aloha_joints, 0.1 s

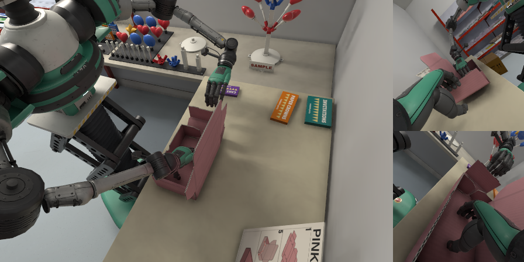R joints 89 36 -125 99 -73 19 136, 395 -36 17, 5 1 -100, 5 100 1, 72, tips 15 2 124, 21 87 125, 4 91 125, -13 91 122, -27 91 108. L joints 47 64 -64 82 -35 69 76, 422 223 113, 0 -50 -87, 3 87 -50, 48, tips 15 -15 124, 21 -78 125, 4 -78 125, -12 -78 122, -28 -81 109. Torso joints 309. Base. Camera 670 -374 773, -30 53 -79, 92 37 -11
[0.814, 1.116, -1.123, 1.437, -0.613, 1.199, 1.332, 0.50, 0.015, -0.015, 0.124, 0.021, -0.078, 0.125, 0.004, -0.078, 0.125, -0.012, -0.078, 0.122, -0.028, -0.081, 0.109, 1.545, 0.628, -2.187, 1.734, -1.274, 0.330, 2.370, 0.75, 0.015, 0.002, 0.124, 0.021, 0.087, 0.125, 0.004, 0.091, 0.125, -0.013, 0.091, 0.122, -0.027, 0.091, 0.108, 0.309, 0.000, 0.000, 0.000]

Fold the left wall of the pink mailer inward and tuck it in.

[0.783, 1.061, -1.117, 1.327, -0.573, 1.255, 1.256, 0.49, 0.015, -0.016, 0.124, 0.021, -0.078, 0.125, 0.004, -0.079, 0.125, -0.012, -0.079, 0.122, -0.027, -0.080, 0.109, 1.510, 0.627, -2.179, 1.710, -1.265, 0.326, 2.337, 0.74, 0.015, 0.005, 0.125, 0.020, 0.089, 0.125, 0.004, 0.090, 0.125, -0.013, 0.091, 0.122, -0.028, 0.092, 0.108, 0.308, 0.000, 0.000, 0.000]
